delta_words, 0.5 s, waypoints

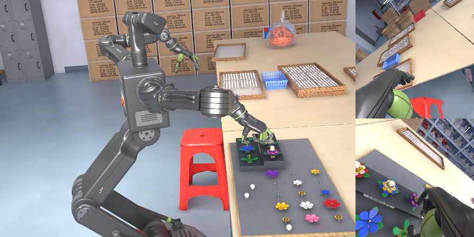R 250 718 1539, -1 100 1, 98 1 -22, 30, tips 16 16 108, 16 78 108, 6 43 74, -10 40 66, -21 39 60. L 0 561 2230, 0 100 0, -98 0 -21, 96, tips 15 12 123, 21 -106 124, 4 -106 125, -13 -107 122, -28 -104 102. Base. Camera 815, -3 35 94, 100 9 0

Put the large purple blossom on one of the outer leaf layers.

R right 31 down 11 near 95 ccw 21t500500500i500500500m500500500r500500500l500500500 L right 0 B500500500
